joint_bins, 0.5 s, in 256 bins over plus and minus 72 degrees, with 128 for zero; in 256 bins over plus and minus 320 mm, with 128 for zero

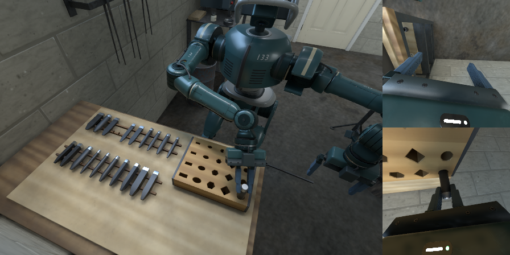R joints 91 -7 -92 74 -127 62 -118, 550 197 113, 62 36 -70, -50 87 1, 22. L joints 73 82 -61 109 92 -103 27, 379 420 114, 0 0 -100, 0 100 0, 110. Torso joints 287. Base. Camera 852 190 664, -58 -35 -74, -53 85 1

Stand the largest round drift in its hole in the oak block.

128 128 128 128 128 128 128 85 128 128 128 128 128 128 128 255 128 128 128 128
